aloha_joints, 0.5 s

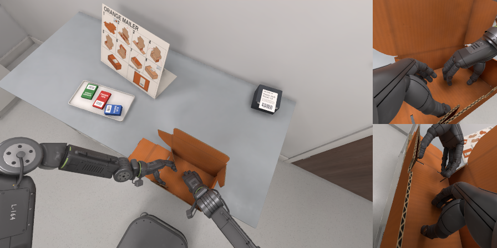R joints 67 35 -87 101 63 -46 9, 492 -17 15, 1 0 -100, 49 87 1, 45, tips 13 11 105, 18 67 105, 4 69 105, -10 69 103, -23 70 92. L joints 106 40 -147 113 128 16 23, 476 74 55, -14 -69 -71, -98 21 0, 58, tips 13 -5 105, 17 -76 105, 4 -75 106, -10 -76 102, -24 -78 91. Torso joints 681. Base. Camera 419 -19 851, 35 16 -92, 47 -88 2
[1.855, 0.706, -2.560, 1.972, 2.235, 0.287, 0.406, 0.71, 0.013, -0.005, 0.105, 0.017, -0.076, 0.105, 0.004, -0.075, 0.106, -0.010, -0.076, 0.102, -0.024, -0.078, 0.091, 1.162, 0.612, -1.525, 1.768, 1.102, -0.806, 0.161, 0.56, 0.013, 0.011, 0.105, 0.018, 0.067, 0.105, 0.004, 0.069, 0.105, -0.010, 0.069, 0.103, -0.023, 0.070, 0.092, 0.681, 0.000, 0.000, 0.000]

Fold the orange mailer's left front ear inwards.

[1.381, 1.117, -1.876, 1.826, 2.100, -0.235, 0.187, 0.77, 0.014, -0.002, 0.104, 0.018, -0.076, 0.105, 0.004, -0.075, 0.106, -0.010, -0.076, 0.102, -0.024, -0.078, 0.091, 1.154, 0.611, -1.531, 1.756, 1.105, -0.804, 0.156, 0.61, 0.012, 0.009, 0.105, 0.018, 0.069, 0.105, 0.003, 0.072, 0.107, -0.010, 0.069, 0.103, -0.023, 0.070, 0.092, 0.676, 0.000, 0.000, 0.000]
